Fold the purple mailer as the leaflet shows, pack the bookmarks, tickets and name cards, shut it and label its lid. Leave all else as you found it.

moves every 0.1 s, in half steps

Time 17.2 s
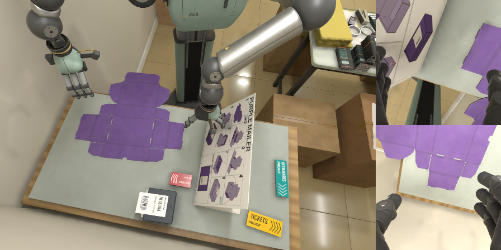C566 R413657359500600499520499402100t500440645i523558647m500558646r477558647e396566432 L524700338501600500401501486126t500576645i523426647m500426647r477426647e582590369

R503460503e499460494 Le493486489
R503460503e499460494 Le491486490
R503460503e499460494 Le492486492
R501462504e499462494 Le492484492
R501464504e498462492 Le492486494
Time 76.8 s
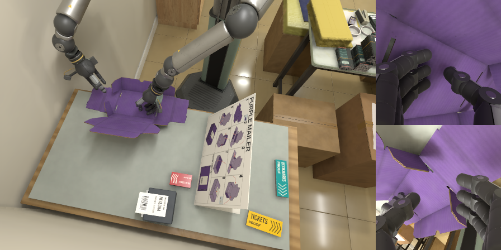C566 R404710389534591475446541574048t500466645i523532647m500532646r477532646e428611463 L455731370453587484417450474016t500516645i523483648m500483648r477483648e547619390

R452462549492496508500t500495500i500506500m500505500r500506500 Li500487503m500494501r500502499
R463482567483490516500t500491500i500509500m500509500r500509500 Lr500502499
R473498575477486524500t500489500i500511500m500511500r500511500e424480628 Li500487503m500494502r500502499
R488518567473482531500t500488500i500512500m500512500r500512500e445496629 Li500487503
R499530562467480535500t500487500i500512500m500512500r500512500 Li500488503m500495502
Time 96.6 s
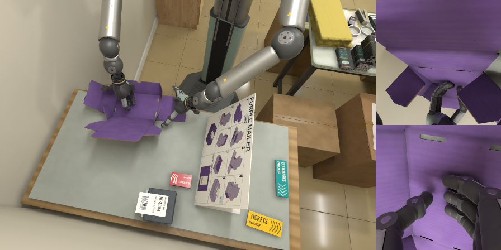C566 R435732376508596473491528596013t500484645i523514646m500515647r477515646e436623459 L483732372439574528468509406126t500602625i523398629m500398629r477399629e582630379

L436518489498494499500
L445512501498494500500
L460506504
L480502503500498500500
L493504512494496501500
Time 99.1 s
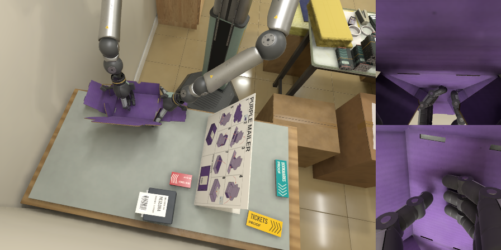C566 R434732376508596473491528596013t500484645i523514646m500514647r477515646e436623459 L470737376434574511481498402126t500603625i523398629m500398629r477397628e575637385

hold
Lr500505503
hold
R500518508 L497502497t500499500
R500512508 Lr500501501
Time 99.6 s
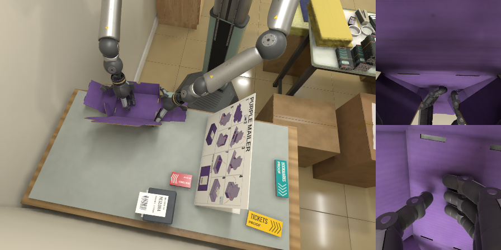C566 R434732376508596473490528596014t500484645i523515646m500515647r477515646e436622459 L470737376434574512481498402126t500602625i523398629m500398629r477401631e576637384

R500508508i500527506m500501500
R499506511 L497500497498498499500r500499500
R499504513i500525505m500499499 L498498499r500499500
R499498513i500523505 Lt500501500i500501500
R497472513i500522504
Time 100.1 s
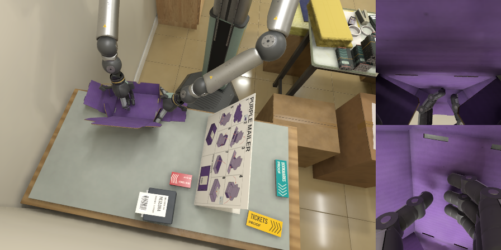C566 R434730376509596473490528596014t500484645i523524651m500515646r477515646e434621460 L470738375434574511481498402126t500603625i523398629m500398629r477396627e576637384

R496440509i500518503 Lr500503502
R497402503i500500499 Lr500503502
R499384504500498500500t500498500i500485496m500501500r500502500
R499406513494488510500t500495500i500486496m500505500r500505500
R495448528488476519500t500492500i500492495m500508500r500509500 Li500498499
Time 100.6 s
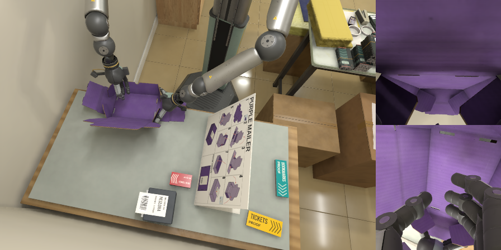C566 R433707378506595471484530594018t500481645i523524649m500517646r477517646e425607467 L469737375434574511481497402126t500603625i523399630m500398629r477399630e576637384

R473476566480464530500t500489500i500501497m500511500r500511500 Lr500499499
R451486603474456535500t500488500i500507498m500512500r500512500e430472624
R435494629472454538500t500487500i500510500m500512500r500512500 Lr500498499
R424496634473452540500t500487500i500512500m500512500r500512500
R423498607475452539500t500487500i500512500m500512500r500512500
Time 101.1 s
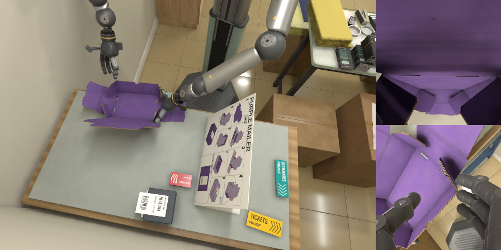C566 R417704407492586449437535569051t500465645i523534647m500534646r477534647e409601502 L469737375434574510481497402126t500603625i523397629m500398629r477397628e576637384

R420504577475452539500i500509500
R409522547474454537500
R396538530474454537500
R397552517472456538500
R411562507470460538500e507550469
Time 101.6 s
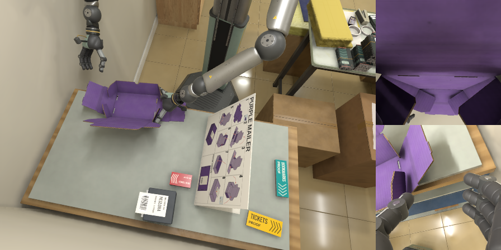C566 R391713417491567427406518528065t500458645i523541647m500540646r477541647e409607522 L469738375434574510482497402126t500603625i523397629m500398629r477397629e576637384

R439570494465474535500e515576437
R466570478458490531500e531612426
R489560464466496523500e542618428
R502546456479498514500
R506522466
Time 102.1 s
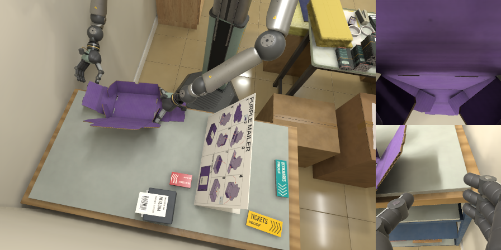C566 R382728410487544411401503516065t500458645i523541647m500540646r477541647e416631507 L469737375434574510482497402126t500603625i523397629m500398629r477397629e576637384

R507510488496502501500
hold
hold
hold
hold
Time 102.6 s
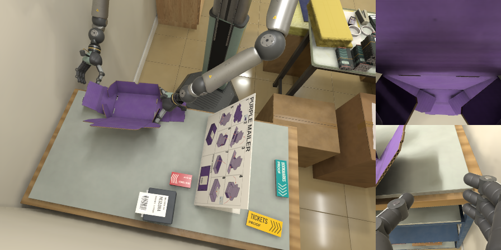C566 R383729408486543411401503517065t500458645i523541647m500540646r477541647e418634505 L469737375434574510482497402126t500603625i523397629m500398629r477397629e576637384

R506496499 L504498501
L508496500
R504496501 L508496500
R504496501
hold
hold
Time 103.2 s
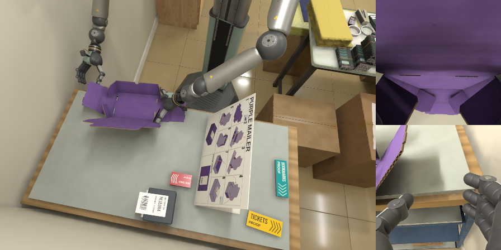C566 R383729408486543411401503517065t500458645i523541647m500540646r477541647e417633505 L470737375434574510482497402126t500603625i523397629m500398629r477397629e577636384

R496492483
R491486463
R489482453500498500500
R490482459
R503476472500498502500
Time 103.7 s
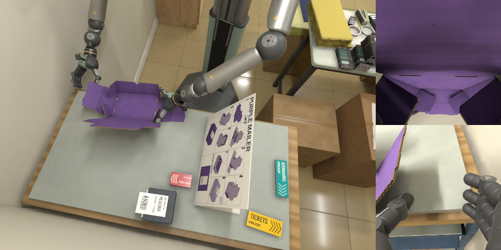C566 R380726399487543410401503516065t500458645i523541647m500540646r477541647e419634500 L470737375434574510482497402126t500603625i523397629m500398629r477397629e577636384

R518470489502498501500
R528466497504494499500
R532466496505490497500
R535470491507486494500
R538474487508484492500
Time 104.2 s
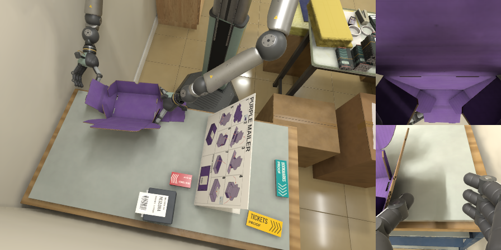C566 R387719397494546412401505509065t500458645i523541647m500540646r477541647e414624501 L470737375434574510482497402126t500603625i523397629m500398629r477397629e577636384

R538476487510484489500
R541478490510484489500
R543482489508484492500
R543486489508484492500 Lt500499500
R543492489509486494500 Li500501500
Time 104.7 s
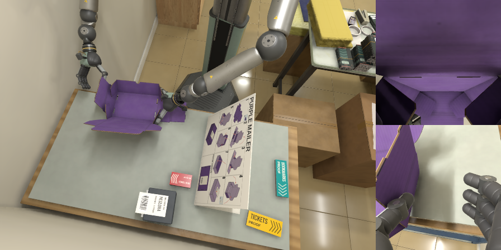C566 R396714394510553416401513496065t500458645i523541647m500540646r477541647e412617499 L470737375434574510482497402126t500603625i523397629m500398629r477397629e577636384

R541496490511486493500
R540496488511486493500
R537498491509488494500t500499499
R525498494505492497500 Li500498499
R510498500
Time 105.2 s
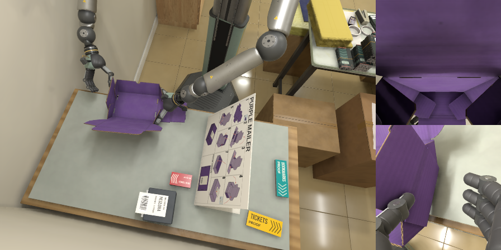C566 R406714391523558422403520486064t500459645i523541647m500540646r477541647e413614495 L470737375434574510482498402126t500602625i523400630m500398629r477397629e577637384

Rt500497500
Lr500501500
R504498501t500497501
R506502501t500496501 Lt500501500
R508506500
R508510500
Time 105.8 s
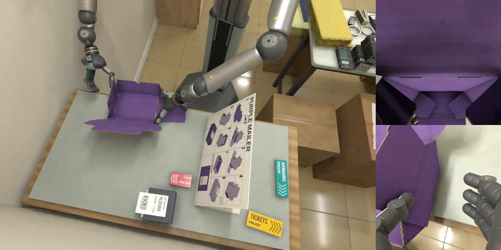C566 R407715391524559423403520485065t500457645i523541647m500540646r477541647e413615495 L470737375434574511482498402126t500603624i523397628m500398629r477399630e577637384

R508510500 Lr500498498
R508506500 Lt500499501
Lr500497498
Lt500498501r500497497
hold
